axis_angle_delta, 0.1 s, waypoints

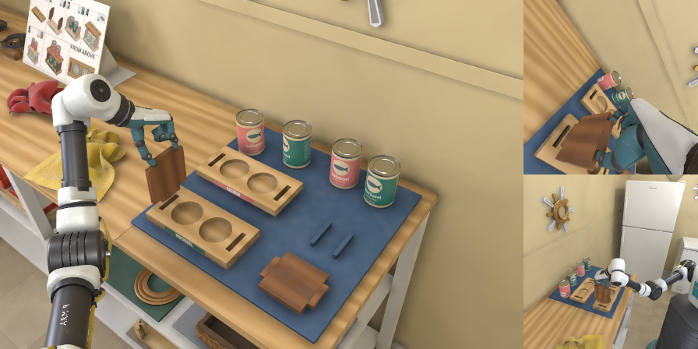R 654 -191 197, -18 -27 -95, 82 -57 0, 37, tips 15 11 124, 15 81 125, 6 45 63, -10 42 56, -22 42 51. Base. Camera -175 -478 894, 74 6 -68, 5 -100 -3

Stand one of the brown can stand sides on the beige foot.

position: 0.3 1.3 -0.9; rotation: -0.59 0.49 0.65 0.1; gripper: 2.2; thumb: 0.0 1.2 -0.1; index: 0.1 -1.2 -0.1; middle: 0.0 0.0 0.0; ring: 0.0 0.0 0.0; little: 0.1 -0.1 0.0
base: 0.0 0.0 0.0
